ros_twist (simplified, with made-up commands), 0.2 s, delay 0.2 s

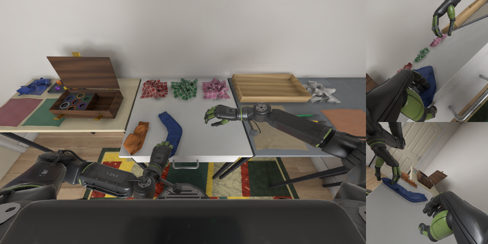R 445 -139 851, 12 48 -87, 22 85 49, 24, tips 15 27 124, 21 66 125, 4 67 125, -13 67 122, -27 68 110. L 303 68 786, 37 -8 -92, -90 22 -38, 45, tips 15 -17 124, 21 -77 126, 4 -77 126, -13 -77 122, -28 -80 109. Base. Head 0 55. Camera 94 -1 1362, 57 0 -82, 0 -100 0

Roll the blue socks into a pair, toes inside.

right_twist: {linear: {x: 0.000, y: 0.000, z: 0.000}, angular: {x: 0.00, y: 0.00, z: 0.00}}
right_gripper: {position: 0.024}
right_thumb: {thumb_x: 0.000, thumb_y: 0.000, thumb_z: 0.000}
right_index: {index_x: 0.000, index_y: 0.000, index_z: 0.000}
right_middle: {middle_x: 0.000, middle_y: 0.000, middle_z: 0.000}
right_ring: {ring_x: 0.000, ring_y: 0.000, ring_z: 0.000}
right_little: {little_x: 0.000, little_y: 0.000, little_z: 0.000}
left_twist: {linear: {x: 0.002, y: -0.004, z: 0.003}, angular: {x: -0.02, y: -0.01, z: 0.00}}
left_gripper: {position: 0.043}
left_thumb: {thumb_x: -0.001, thumb_y: -0.011, thumb_z: 0.000}
left_index: {index_x: 0.000, index_y: 0.014, index_z: -0.002}
left_middle: {middle_x: 0.000, middle_y: 0.016, middle_z: -0.003}
left_ring: {ring_x: 0.000, ring_y: 0.015, ring_z: 0.000}
left_little: {little_x: 0.000, little_y: 0.015, little_z: 0.000}
cmd_vel: {linear: {x: 0.000, y: 0.000}, angular: {z: 0.00}}
head: {pan: 0.00, tilt: 0.00}
